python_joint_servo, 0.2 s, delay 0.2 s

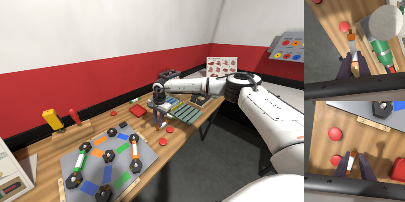R joints 93 42 -105 81 -85 77 -78, 537 -267 69, 0 1 -100, 90 44 1, 31. L joints 59 124 -67 120 -79 78 85, 216 544 157, 1 2 -100, 100 -6 1, 19. Torso joints 398. Base. Head -26 34. Camera 150 -39 545, 74 -36 -56, -43 -90 0
right.servo_j([1.630, 0.730, -1.841, 1.411, -1.486, 1.345, -1.359])
right.gripper.move(0.031)
left.servo_j([1.038, 2.160, -1.176, 2.091, -1.372, 1.369, 1.480])
left.gripper.move(0.019)
torso.move(0.398)
base.move(0.000, 0.000, 0.000)
head.move(-0.449, 0.600)

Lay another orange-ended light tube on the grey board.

right.servo_j([1.592, 0.741, -1.854, 1.332, -1.493, 1.311, -1.284])
left.servo_j([1.005, 2.010, -1.027, 2.315, -1.401, 1.422, 1.759])
left.gripper.move(0.009)
